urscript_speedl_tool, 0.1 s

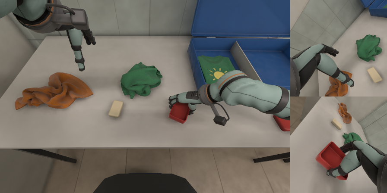R 138 438 229, 0 100 0, -90 0 44, 60, tips 13 5 105, 18 77 106, 3 77 105. L -146 206 267, 0 100 0, 0 0 -100, 81, tips 13 10 103, 18 -89 104, 3 -90 105. Base. Head 0 44. Camera 496, 0 83 55, 100 0 0

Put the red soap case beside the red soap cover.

speedl(in_tool([-0.080, -0.179, 0.003, -0.05, -0.01, 0.67]), a=5) # right
rq_move(111) # right
set_thumb([0.000, 0.000, 0.000]) # right
set_index([0.000, 0.000, 0.000]) # right
set_middle([0.000, 0.000, 0.000]) # right
speedl(in_tool([0.000, 0.000, 0.000, 0.00, 0.00, 0.00]), a=5) # left
rq_move(0) # left
set_thumb([0.000, 0.000, 0.000]) # left
set_index([0.000, 0.000, 0.000]) # left
set_middle([0.000, 0.000, 0.000]) # left
set_base([0.000, 0.000, 0.00])
set_head([0.00, 0.00])
